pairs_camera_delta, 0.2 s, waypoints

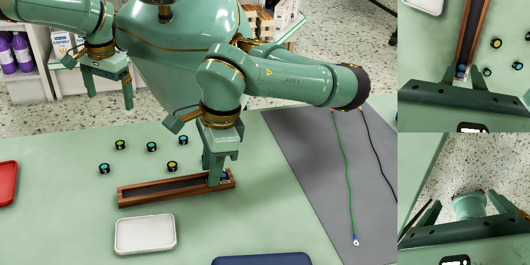R -222 -86 951, 2 79 61, -87 -29 40, 110. L 23 74 714, -8 80 60, -23 -60 77, 34. Camera 522, -2 -80 -61

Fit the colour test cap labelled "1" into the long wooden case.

R: position x=+0 y=+0 z=+0 | L: position x=+0 y=-1 z=-1
